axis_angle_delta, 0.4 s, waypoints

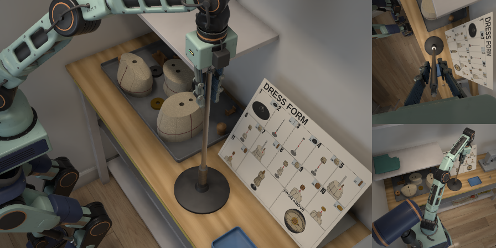R 425 -429 406, 0 0 -100, 100 -9 0, 26. Base. Camera -49 -1024 1168, 38 54 -75, 83 -56 1

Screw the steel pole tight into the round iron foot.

position: 0.0 0.0 0.0; rotation: 0.00 0.00 1.00 48.2
base: 0.0 0.0 0.0
